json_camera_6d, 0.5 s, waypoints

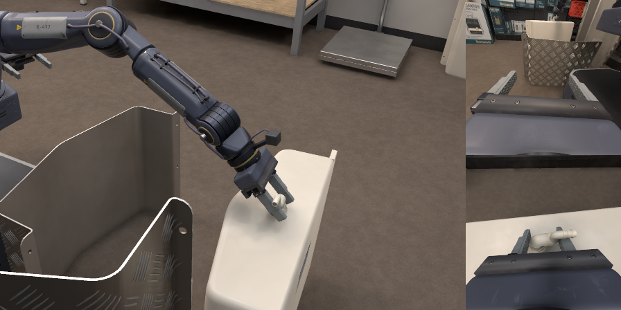R 107 108 1072, 61 76 21, -33 49 -80, 53. L -679 -290 1731, 76 53 -39, -62 40 -67, 110. Camera 1198, 5 -83 -56
{"right": {"position": [0.107, 0.108, 1.072], "rotation": [0.720, -0.417, -0.555, -0.334, 0.492, -0.804], "gripper": 0.053}, "left": {"position": [-0.679, -0.290, 1.731], "rotation": [0.199, -0.748, -0.634, -0.622, 0.403, -0.671], "gripper": 0.110}}

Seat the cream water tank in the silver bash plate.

{"right": {"position": [0.111, 0.078, 1.053], "rotation": [0.705, -0.426, -0.567, -0.335, 0.505, -0.795], "gripper": 0.043}, "left": {"position": [-0.679, -0.290, 1.732], "rotation": [0.199, -0.748, -0.633, -0.621, 0.404, -0.672], "gripper": 0.110}}
